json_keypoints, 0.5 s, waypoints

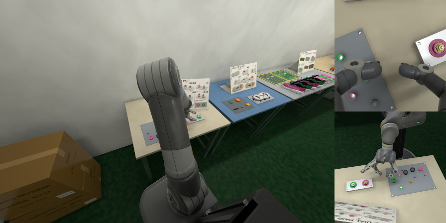R 512 -309 98, 38 -26 -89, -57 -82 0, 23, tips 0 -24 158, 30 124 157, 0 22 161, -30 124 157. Camera 10 114 777, 62 -37 -70, -52 -86 0
{"arm": {"points": [466.6, -278.0, 204.6, 524.2, -291.7, 98.0, 499.3, -327.3, 98.0], "thumb": [0.0, -24.4, 158.2], "index": [30.3, 124.5, 157.1], "middle": [0.0, 22.4, 160.7], "ring": [-30.3, 124.5, 157.2]}}

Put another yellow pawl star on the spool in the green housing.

{"arm": {"points": [543.6, -130.8, 187.7, 576.0, -136.1, 70.2, 541.5, -163.1, 70.0], "thumb": [0.0, -25.1, 158.0], "index": [30.3, 124.7, 157.5], "middle": [0.0, 22.5, 160.6], "ring": [-30.3, 124.6, 157.5]}}
